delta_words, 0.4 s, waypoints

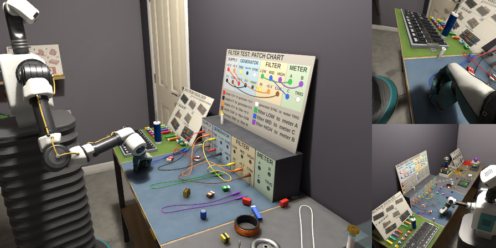R -258 642 1237, -24 97 8, 31 0 95, 0, tips 18 37 106, 20 50 107, 7 44 66, -10 42 59, -22 41 54. Base. Camera 637, -1 32 95, 100 3 0

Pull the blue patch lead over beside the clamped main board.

R right 4 up 16 away 6 cw 1 tipleft 2t499504499i500497499m500500501r500499500l500499500 B500500500
